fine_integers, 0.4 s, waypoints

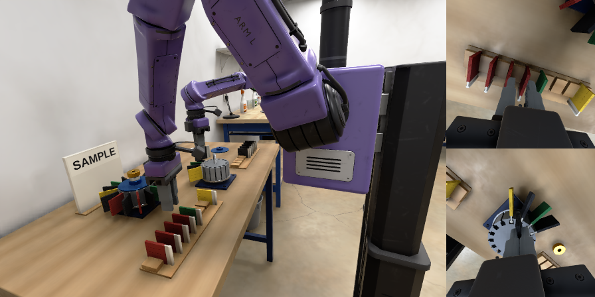R 493 -31 992, 0 -1 -100, 90 -43 0, 5. L 387 269 949, 1 -1 -100, 27 -96 1, 19. Base. Camera 13 627 1231, 48 -83 -29, -88 -48 -7
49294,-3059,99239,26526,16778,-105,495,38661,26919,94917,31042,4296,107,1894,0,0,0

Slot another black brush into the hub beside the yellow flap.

47005,2201,97941,24933,19161,2,0,36246,32241,94433,31312,2323,26,1894,-1,1,2
